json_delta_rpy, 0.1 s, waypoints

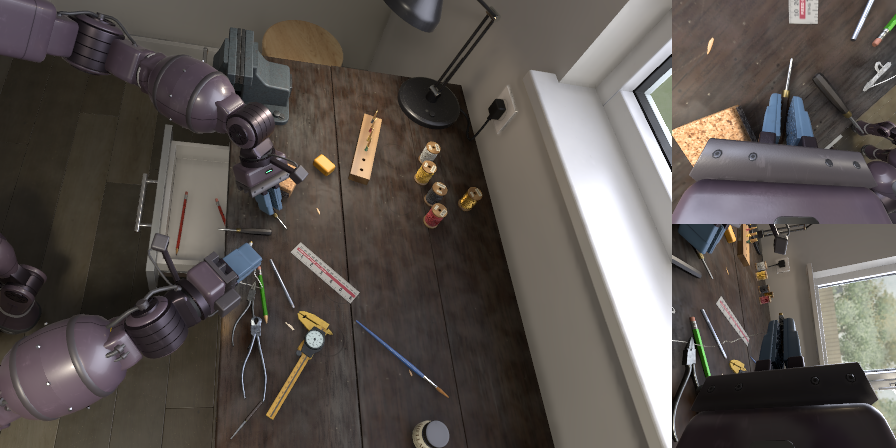R 770 131 905, 54 84 0, 0 0 100, 5. L 774 322 780, 42 -33 -85, -62 -79 0, 11. Camera 797 -232 1639, 11 54 -83, 95 18 25

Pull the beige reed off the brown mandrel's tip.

{"right": {"position": {"x": 0.2, "y": 0.6, "z": 0.0}}, "left": {"position": {"x": -0.1, "y": 0.0, "z": 0.5}, "rotation": {"roll": -0.1, "pitch": 0.0, "yaw": 0.0}, "grip": 0.00}}
